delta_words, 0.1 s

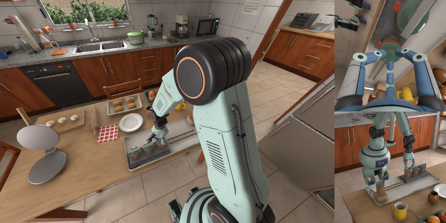R -41 634 360, -1 100 1, -39 -1 92, 25, tips 0 -20 146, 18 11 146, -17 10 146. Base. Camera 763, 0 72 69, 100 0 0

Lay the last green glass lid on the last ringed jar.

R down 3 close 15t500508497i488494495m511494495 B500500500
